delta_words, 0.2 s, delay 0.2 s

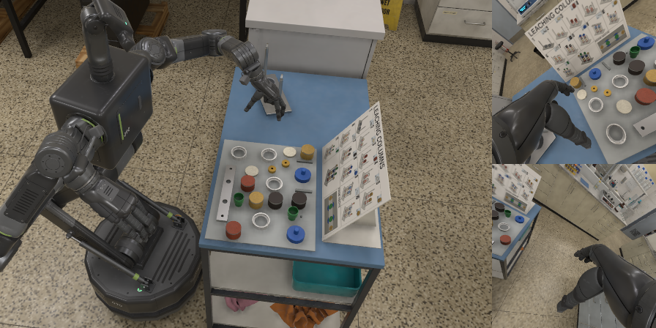R -238 857 562, 0 100 0, 95 0 -32, 96, tips 15 -12 123, 21 106 124, 4 106 125, -13 107 122, -28 104 102. L 98 1084 1169, -15 98 -9, -98 -13 16, 96, tips 15 12 123, 23 -106 124, 6 -106 125, -10 -40 66, -21 -39 60. Base. Camera 1283, 3 76 65, 100 -3 0

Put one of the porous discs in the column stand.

R right 0 L left 14 down 23 near 65 tipaway 2 cw 3 tipright 3t500500500i500500500m500500500r500500500l501500500 B500500500
